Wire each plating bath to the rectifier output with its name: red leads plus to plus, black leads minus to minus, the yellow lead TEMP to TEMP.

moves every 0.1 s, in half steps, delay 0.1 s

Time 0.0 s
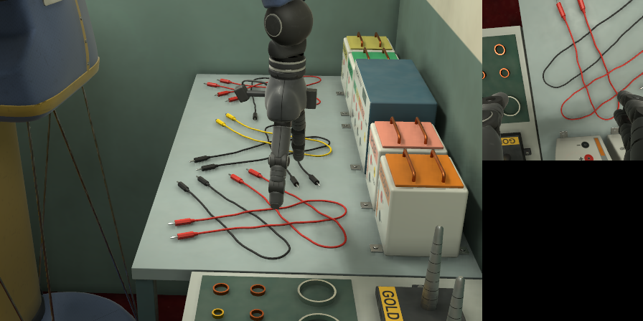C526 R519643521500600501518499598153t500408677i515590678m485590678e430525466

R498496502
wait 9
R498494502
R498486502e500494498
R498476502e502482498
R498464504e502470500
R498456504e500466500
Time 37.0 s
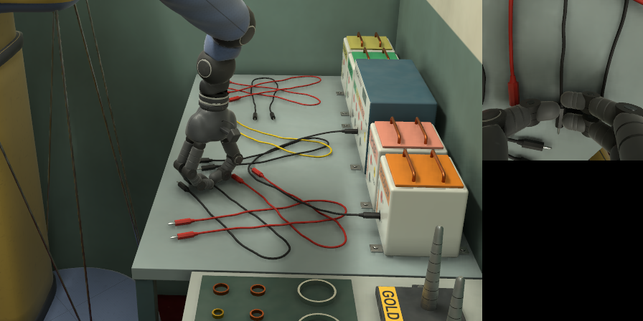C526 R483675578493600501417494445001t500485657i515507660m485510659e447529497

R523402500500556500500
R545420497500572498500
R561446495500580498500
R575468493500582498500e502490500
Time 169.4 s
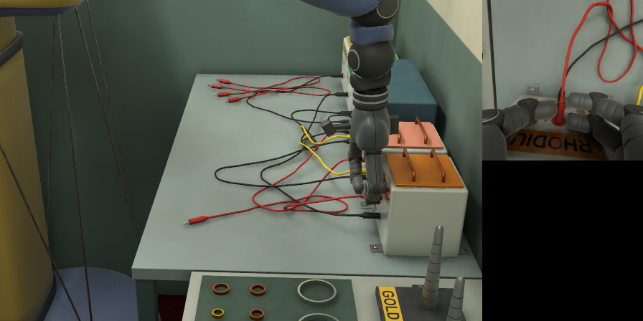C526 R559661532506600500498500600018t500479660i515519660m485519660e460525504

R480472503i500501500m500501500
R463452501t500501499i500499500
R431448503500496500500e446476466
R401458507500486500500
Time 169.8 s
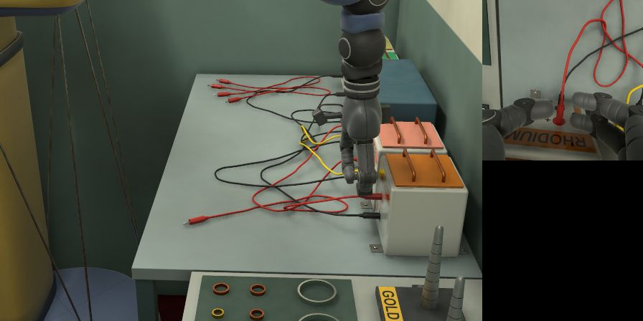C526 R550653532507600500497500600020t500478658i515520660m485521660e451521498

R394476506500460502500
R409490507500436502500
R429496506500420502500
R442498507502416501500e458492482
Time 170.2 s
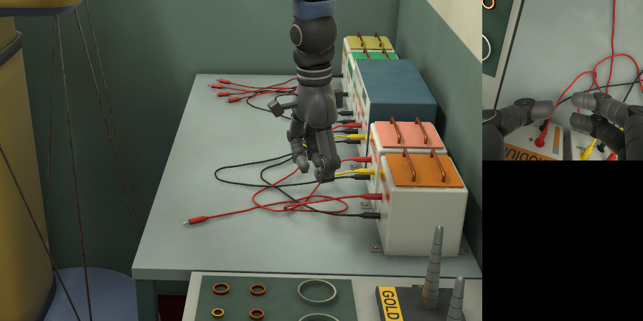C526 R531650533506600502456501590020t500478658i515520660m485521660e436520491

R446500506502414501500e466490488
R448500505500414502500
R448500505500414502500
R447498503500414502500
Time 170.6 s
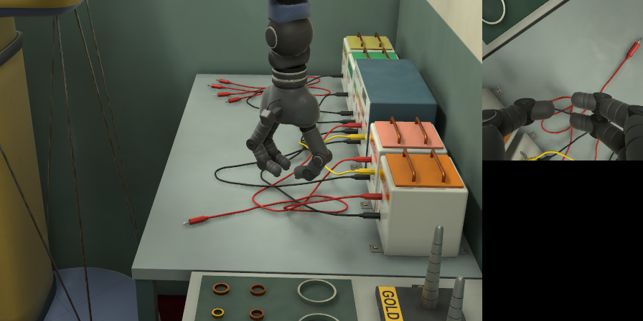C526 R520651534503600505411500546020t500478658i515520660m485520660e428518488

R448498505500414502500
R450500505500416502500e479496491
R450500505502416500500e479494497
R450500505502414501500
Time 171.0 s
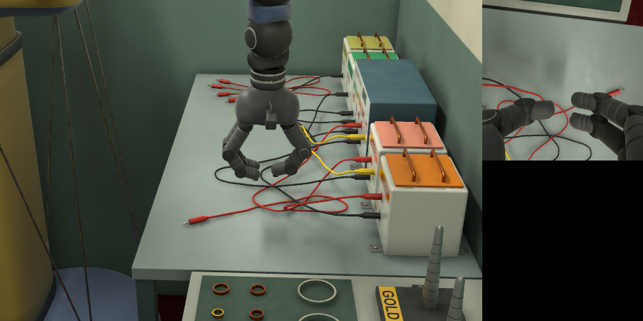C526 R510651534500600506400500492020t500478658i515520660m485520660e424518486

R448502507500414502500
R448502507500414500500
R448502505500414500500
R448502505500416502500e483496496
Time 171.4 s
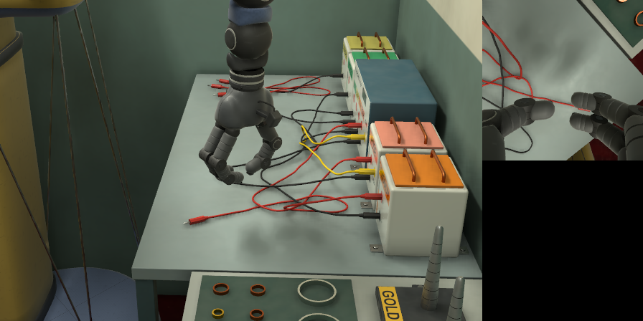C526 R498652535496600504431500428020t500478658i515520660m485520660e417518484

R448502505500416502500
R450502507500414502500
R446506506500414502500
R446508506500416502500
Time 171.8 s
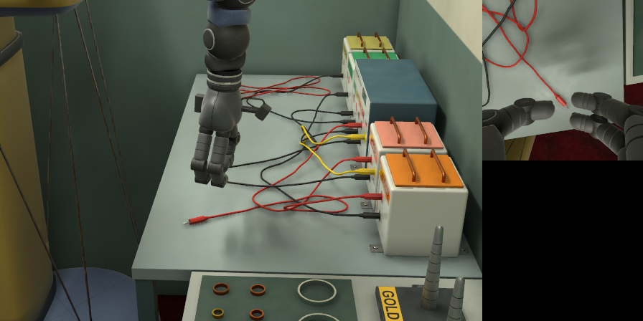C526 R487654536493600500487500401020t500478658i515520660m485520660e412519483

R438516508500418502500
R434526509500424500500
R450544507500448500500e484508496
R475552506500474500500
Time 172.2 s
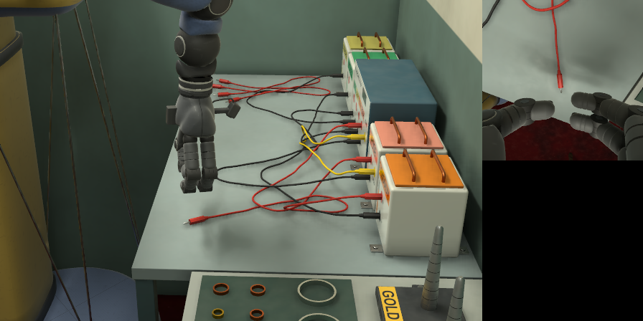C526 R475661537494600497539499408020t500478658i515520660m485520660e407521482

R493534504500490500500
R497512503
hold
hold
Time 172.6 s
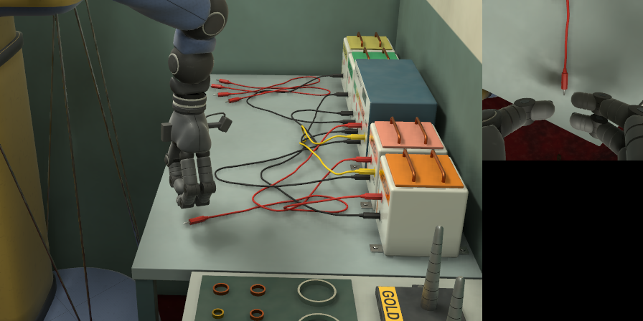C526 R474666537494600496543500410020t500478658i515520660m485520660e409521483

hold
hold
hold
R498496500
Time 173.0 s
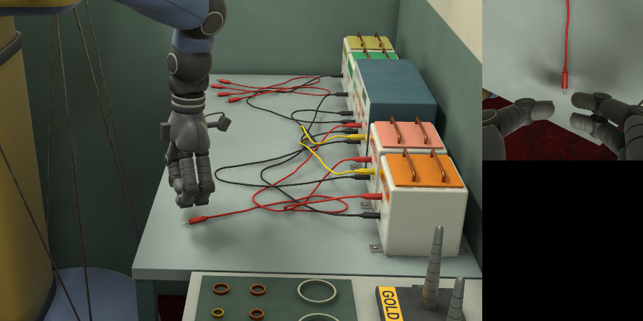C526 R474665537494600497543500410020t500478658i515520660m485520660e409522483

hold
hold
R499496502
hold
R510508508500502500500t500499500i500501500m500501500
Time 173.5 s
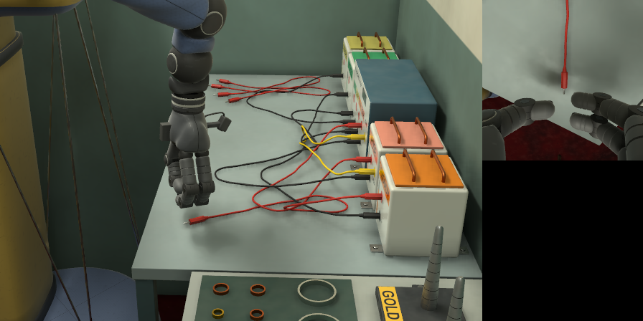C526 R474665537494600497543500410020t500478658i515520660m485520660e408521483

R529528517500506500500
R538544521500508502500
R534552520500510500500
R520548514
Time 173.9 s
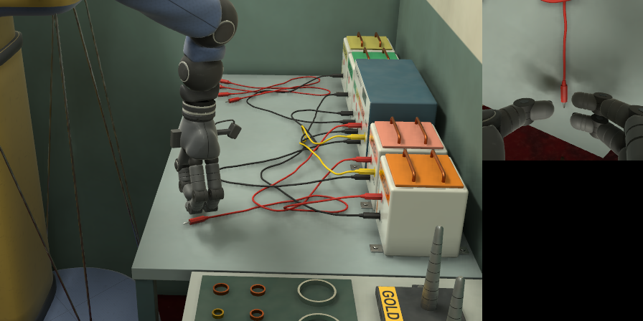C526 R479671539493600497539500408021t500477658i515521660m485521660e419522485

R505538505501504498500
R496522501e498518500
Re494512500
Rt500504501i500498502m500496500
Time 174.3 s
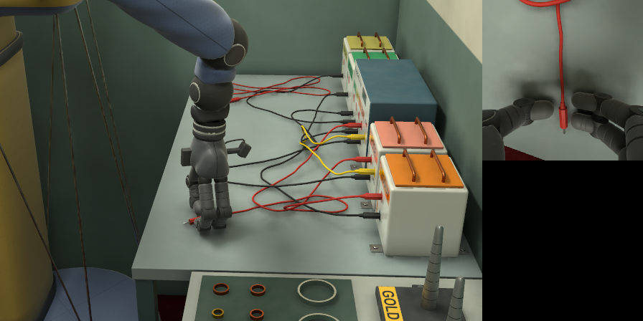C526 R482680541494600498536500407021t500478658i515520658m485521660e424526487

R499502502t500505501i500497502m500495500
hold
Rt500503501i500497502m500495500
Rt500502501i500497502m500495500
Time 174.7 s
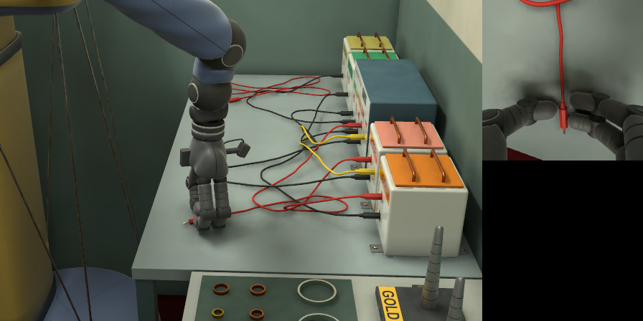C526 R482680541494600498536500407012t500482658i515517658m485517660e424526487

Rt500503500m500495500
Ri500497501m500495500
Rt500498500i500497501m500501500
Ri500497502
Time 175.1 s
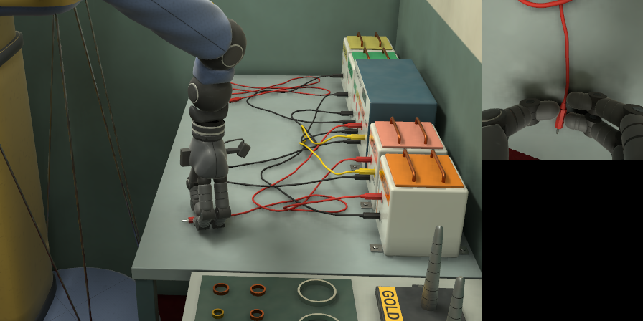C526 R482680541494600498536500407007t500485658i515514659m485513660e424526486

Ri500497502m500502500
Ri500497502
Ri500497502
Ri500497502
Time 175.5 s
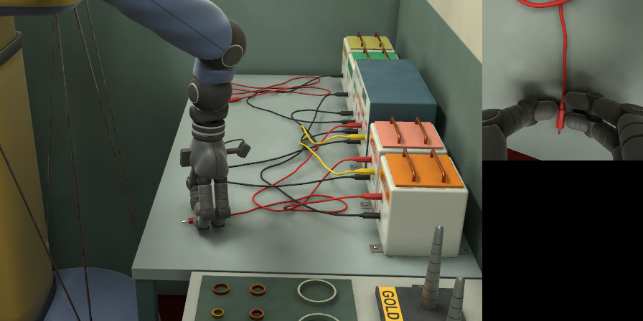C526 R482680540494600498536500407007t500482658i515510659m485514660e423526486

Ri500497502
Ri500497502
Ri500497502
Ri500496502
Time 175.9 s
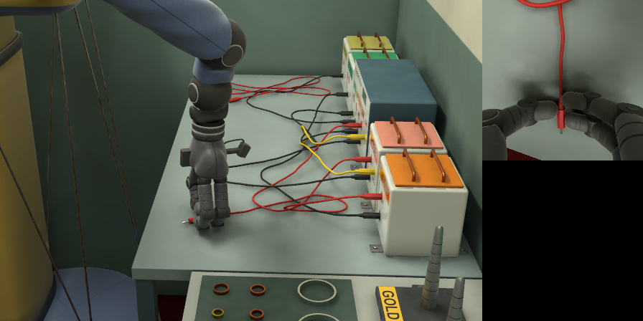C526 R482680540494600498536500407007t500482658i515508659m485514660e423526486

Ri500496501
Rt500501501i500501501m500499500
Rt500509496i500496497m500493496
Rt500517490i500490493m500486492
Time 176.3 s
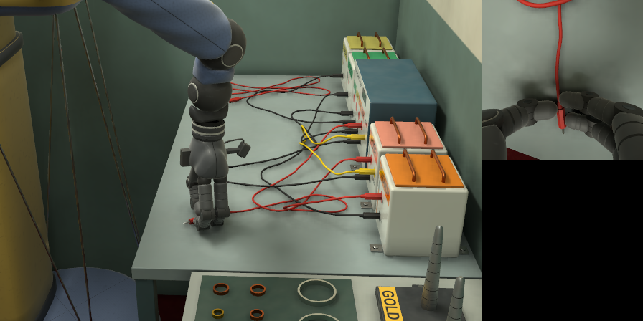C526 R482680540494600498536500407006t500482658i515505659m485514660e423526486

Rt500522486i500484490m500481489
hold
Rt500518489i500485492m500484491
Rt500518489m500483491
